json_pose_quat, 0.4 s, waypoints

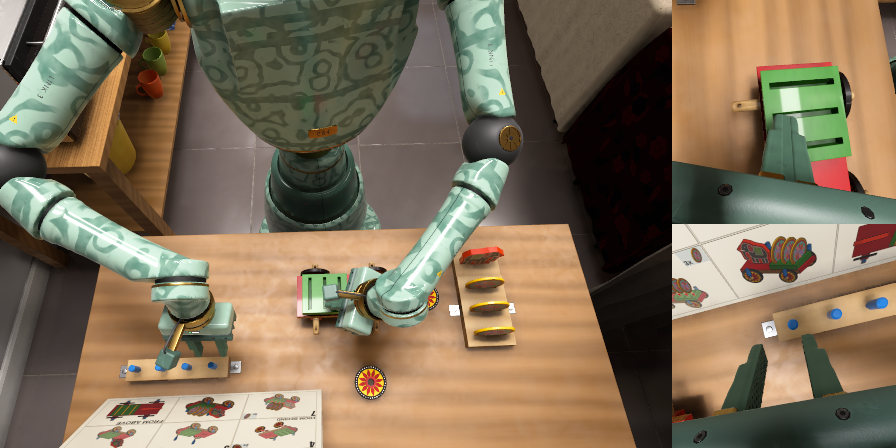R 493 -291 110, 32 -8 -94, -22 -97 0, 34. L 458 -55 90, -27 -46 -84, -87 50 1, 0. Base. Camera 645 -105 885, -40 11 -91, 24 97 1
{"right": {"position": [0.493, -0.291, 0.110], "rotation": [0.021, 0.980, -0.111, 0.165], "gripper": 0.034}, "left": {"position": [0.458, -0.055, 0.090], "rotation": [0.244, 0.483, -0.830, 0.135], "gripper": 0.000}, "base": [0.000, 0.000, 0.000]}

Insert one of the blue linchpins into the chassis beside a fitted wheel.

{"right": {"position": [0.505, -0.307, 0.085], "rotation": [0.022, 0.980, -0.110, 0.164]}, "left": {"position": [0.458, -0.055, 0.082], "rotation": [0.238, 0.485, -0.831, 0.133]}}
